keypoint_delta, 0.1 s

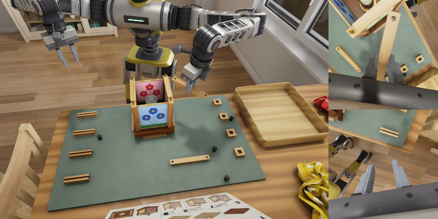R -376 447 650, 4 100 -6, -79 0 -61, 36. L 97 482 532, -13 99 12, 65 -1 76, 19. Base. Camera 732, 0 75 66, 100 0 0

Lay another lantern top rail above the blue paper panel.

R449496517492500511500500502 L466486494477500479509500502 B500500500
